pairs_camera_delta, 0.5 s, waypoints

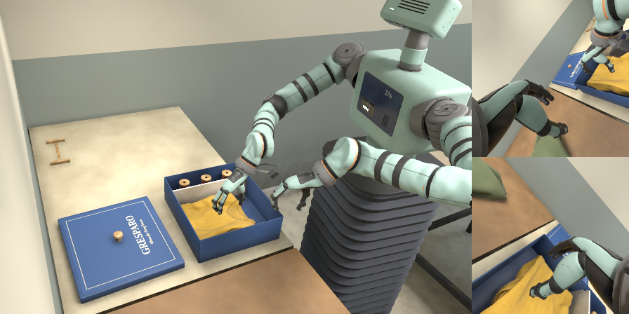R -17 147 1207, -8 86 51, -81 24 -53, 66, tips 12 0 105, 18 78 106, 3 79 105. L 131 122 1021, -22 82 52, 97 12 22, 49, tips 12 -9 105, 18 -70 105, 3 -70 105. Base. Camera 923, 8 -83 -55

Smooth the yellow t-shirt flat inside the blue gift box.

R: position x=+5 y=+19 z=+3 grip=-6 thumb thumb_x=+0 thumb_y=+6 thumb_z=+0 index index_x=+0 index_y=-2 index_z=+0 middle middle_x=+0 middle_y=-2 middle_z=+0 | L: position x=+0 y=+0 z=+0 grip=+1 thumb thumb_x=+0 thumb_y=+0 thumb_z=+0 index index_x=+0 index_y=+0 index_z=+0
